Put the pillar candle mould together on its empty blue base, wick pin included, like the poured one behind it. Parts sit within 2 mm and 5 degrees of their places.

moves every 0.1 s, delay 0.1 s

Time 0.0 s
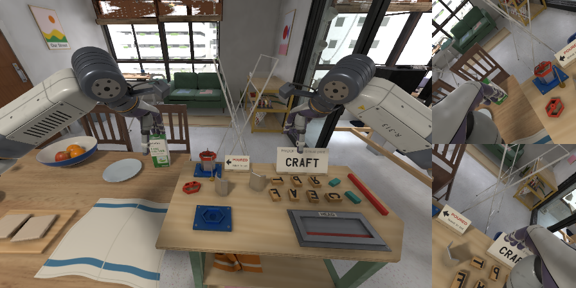C532 R559564358500600500506500600096t515488623i521606624m504606625r487607622l472604602e615555288 L452561352500600500494500400096t515512623i521394624m504394625r487393622l472396602e383551296

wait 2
Li501500500r500511501l500502501
Li502500500m501500500r500542494l502524507
Li502500500m502500500r502563467l506554496
Lr503551448l507561468
Lr502523457l505538455
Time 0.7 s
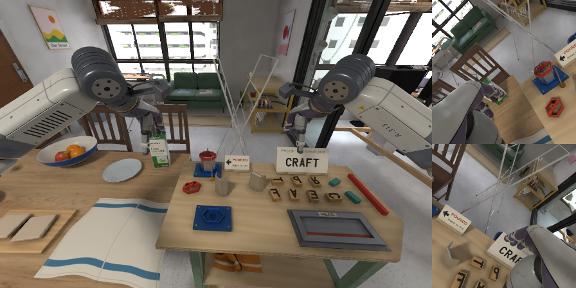C532 R559564358500600500506500600096t515488623i521606624m504606625r487607622l472604602e615555288 L452561352500600500494500400096t515512623i523395624m505394625r488450602l476438605e383551296

Ll501510466
Ll500499484
Lr500500498
Lr500499496l501500496
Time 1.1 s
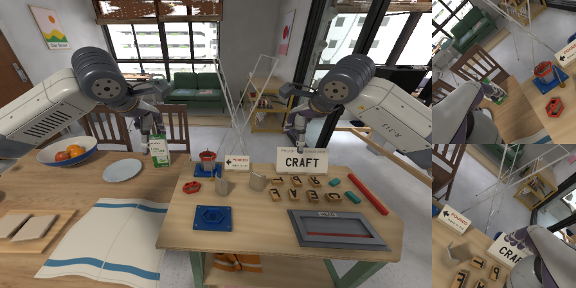C532 R559564358500600500506500600096t515488623i521606624m504606625r487607622l472604602e615555288 L452561352500600500494500400096t515512623i523394624m506394625r490461570l478461562e383551296

Ri501500500r500489501l500498501 Lr500500498
Ri502500500m501500500r500458494l502476507 Lr500500498
Ri502500500m502500500r502437467l506446496 Lr500500499
Rm502500500r503450448l507439468
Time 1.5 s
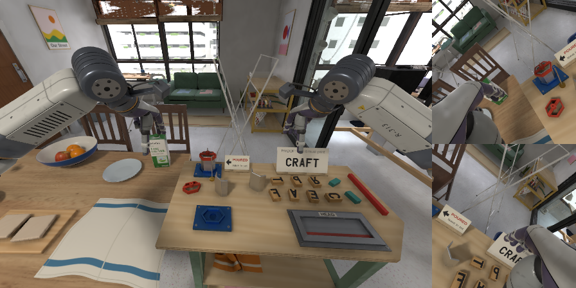C532 R559564358500600500506500600096t515488623i523605624m504606625r487577620l473589608e615555288 L452561352500600500494500400096t515512623i523394624m506394625r490460567l479461559e383551296

Rr502477457l505462455
Rl501489465
Rl500500486
Rt500501500i501499500m500499500r500501495l500501494 Lt500499500i501501500m500501500
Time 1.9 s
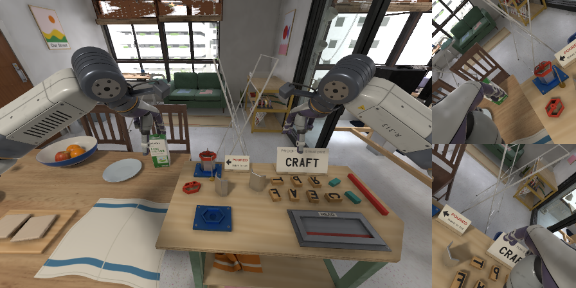C532 R559564358500600500506500600096t515488623i523606624m506606625r490539571l478538564e615555288 L452561352500600500494500400096t515512623i523394624m506394625r490460567l479461559e383551296

R499503501500501500500t500512501i500485501m500488500 Lt500488501i501515501m500512500
R497506502500503500500i500485501 Li500515501
R495509502501504500500t500514501i500487500m500488500 Lt500486501i500513500m500512500
R494510502501504499500t500512500i500489500m500488500 Lt500489500i500512500m500512500
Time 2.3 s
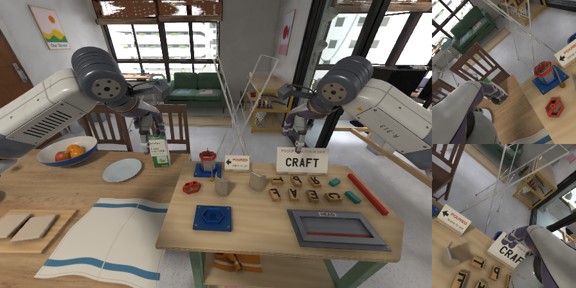C532 R558565359500600500509500600079t515499624i523591625m506595625r490540566l478539560e614556289 L452561352500600500494500400080t515501624i524409625m506405625r490460567l479461559e383551296

R494512503500505499500t500513500i500488500m500488500 Lt500488500i500512500m500512500
R493513504500506500500t500513500i500488500m500488500 Lt500487500i500512500m500512500
R492515504501507500500t500512500i500488500m500488500 Lt500488500i500512500m500512500
R492516504501507499500t500510500i500488500m500488500 Lt500490500i500512500m500512500
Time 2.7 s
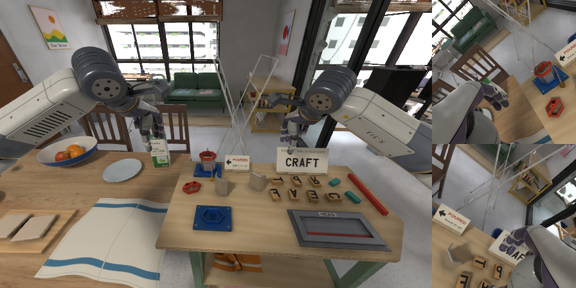C532 R555571360501600501518499598046t515516624i523575625m506579625r490540566l478539560e612558291 L452561352500600500494500400047t515484625i524425625m506421625r490460567l479461559e383551296

R491517504501507499500t500509500i500488500m500488500 Lt500491500i500512500m500512500
R491517504501507499500t500509500i500495500m500488500 Lt500490500i500505500m500512500
R491518504501508500500t500510500i500495500m500495500 Lt500490500i500505500m500505500
R491518505501508500500t500504500m500495500 Lt500496500m500505500
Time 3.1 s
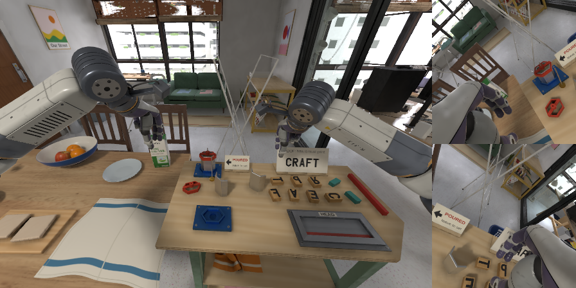C532 R552578362502600502527497596025t515526625i523565626m506566626r490540566l478539560e609560294 L452561352500600500494500400025t515474625i524435626m506435626r490460567l479461559e383551296

R490518505501508499500t500504500 Lt500496500
R490518505501509499500t501508498i500495499m500494498r500500499l501500499 Lt500492497i499505498m500506498r500499498
R490518505501509500500t500502499i500499499m500499499 Lt500499500i500501500m500501500r500500499
R491518505501508500500t499500500i500501500m500501500 Lt500500501i500499500
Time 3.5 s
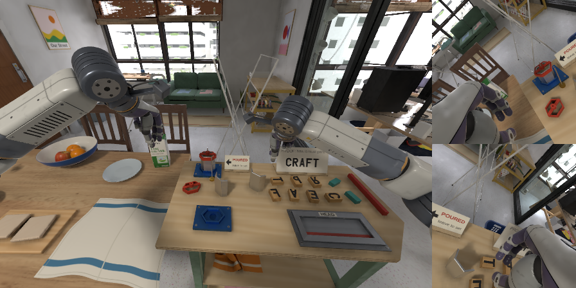C532 R548585364503600503539496592012t516533624i524561625m506561625r490540566l479539560e604563297 L452561352500600500494500400012t515467623i523440625m506439625r490460566l479461559e383551296

R491519504502508499500t499497501e490499507 Lt500502501
R491519504502508499500m500501501e490496507
R491517505501508500500e488497508
R491516505501507500500e489497507
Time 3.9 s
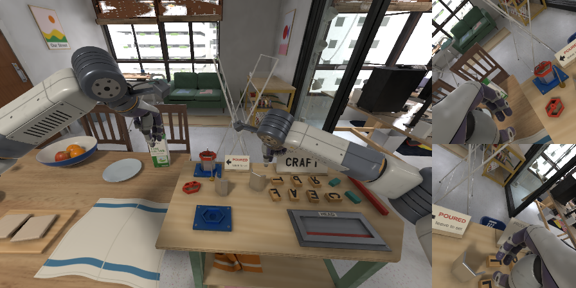C532 R544592366504600505549493587016t515531624i524563625m506563625r490540566l479539559e600563300 L452561352500600500494500400016t515468624i524438625m506438626r490460566l479461559e383551296

R492515504501507500500r500500501e490498506
R493514503501506500500e490497506
R493514502501506500500e490495506
R494512503501506500500e491497505
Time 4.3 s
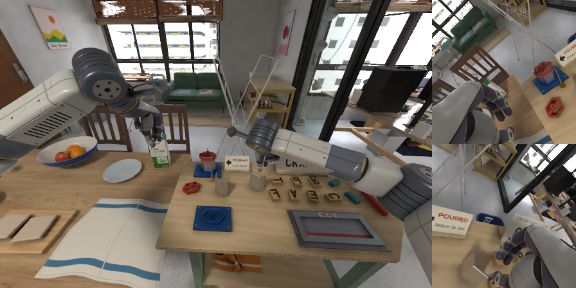C532 R541599367505600506557492582017t515531624i524563625m506563626r490540566l479539559e596561303 L452561352500600500494500400016t515468624i524438625m506438626r490460566l479461559e383551296

R495510503501505500500e491499505
R497510502500504500500
R498508501500503500500
R498506501501503500500
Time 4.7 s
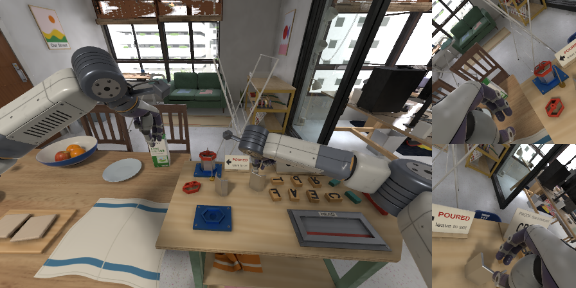C532 R539603368505600506563492577017t515531624i524563625m506563626r490540566l479539559e593561304 L452560352500600500494500400016t515468624i524438625m506438626r490460566l479461559e383550296

R499506500
hold
hold
R500501500
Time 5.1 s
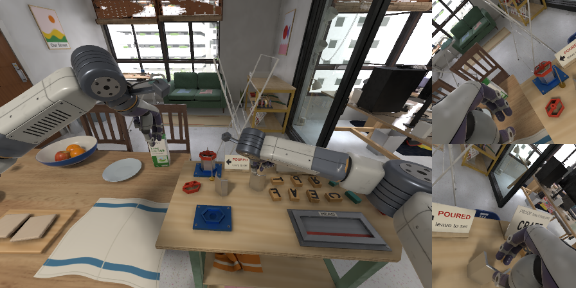C532 R539605368505600507564491576017t515531624i524563625m506563626r490540566l479539559e593562305 L452560352500600500494500400016t515468624i524438625m506438626r490460566l479461559e383551296

R499507500
R499515500
R499518500499500500500
R499516500
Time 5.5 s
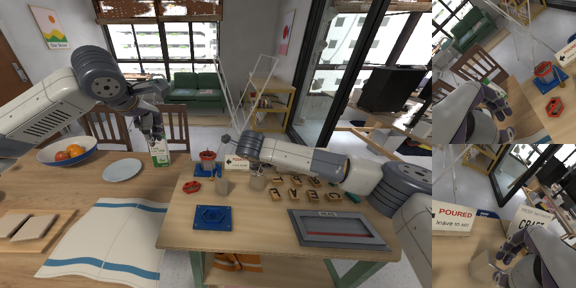C532 R538609368506600507564491576017t515531624i524563625m506563626r490540566l479539559e592564305 L452560352500600500494500400016t515468624i524438625m506438626r490460566l479461559e383551296

R500509500
R500503500
hold
hold
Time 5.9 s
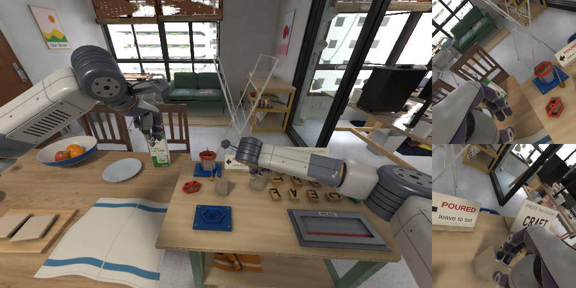C532 R538612368505600506564492576017t515531624i524563625m506563626r490540566l479539559e592566305 L452560352500600500494500400016t515468624i524438625m506438626r490460566l479461559e383551296

Rt500505500i500495500m500494500
hold
Rt500505500i500495500m500494500
Rt500505500i500495500m500494500
Rt500505500i500495500m500494500
